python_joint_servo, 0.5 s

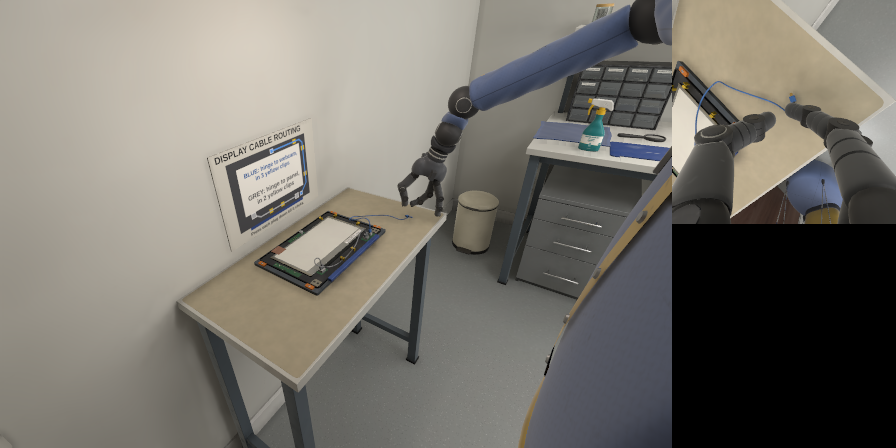R joints 93 73 -122 97 -41 -1 -112, 733 -589 890, 31 16 -94, -66 -67 -34, 53, tips 0 -22 176, 15 10 179, -15 97 175. Torso joints 838. Base. Camera 164 329 1468, 61 -59 -52, -72 -70 -5
arm.servo_j([1.627, 1.276, -2.122, 1.696, -0.716, -0.021, -1.956])
arm.gripper.move(0.053)
arm.move_thumb(0.000, -0.022, 0.176)
arm.move_index(0.015, 0.010, 0.179)
arm.move_middle(-0.015, 0.097, 0.175)
torso.move(0.838)
base.move(0.000, 0.000, 0.000)

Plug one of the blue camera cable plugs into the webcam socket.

arm.servo_j([1.627, 1.277, -2.122, 1.698, -0.716, -0.021, -1.953])
arm.gripper.move(0.069)
arm.move_thumb(0.000, -0.059, 0.179)
arm.move_index(0.015, -0.001, 0.170)
arm.move_middle(-0.015, 0.070, 0.184)
